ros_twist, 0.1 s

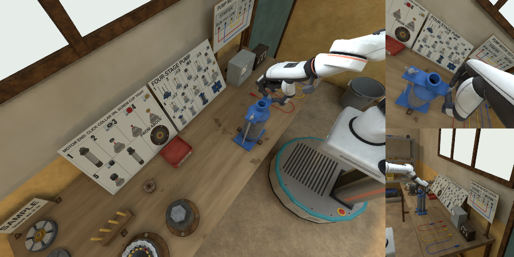R 487 311 229, 1 1 -100, 99 -14 1, 12, tips 24 42 155, 24 91 157, 9 61 103, -14 57 92, -30 55 83. Base. Camera 371 864 802, 40 -36 -84, -75 -66 -8

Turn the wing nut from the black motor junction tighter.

twist: {linear: {x: -0.002, y: -0.007, z: 0.031}, angular: {x: 0.00, y: 0.00, z: 0.00}}
gripper: {position: 0.015}
thumb: {thumb_x: 0.000, thumb_y: 0.000, thumb_z: 0.000}
index: {index_x: 0.008, index_y: -0.010, index_z: 0.001}
middle: {middle_x: 0.000, middle_y: 0.000, middle_z: 0.000}
ring: {ring_x: 0.000, ring_y: 0.000, ring_z: 0.000}
little: {little_x: 0.005, little_y: 0.001, little_z: 0.012}
cmd_vel: {linear: {x: 0.000, y: 0.000}, angular: {z: 0.00}}
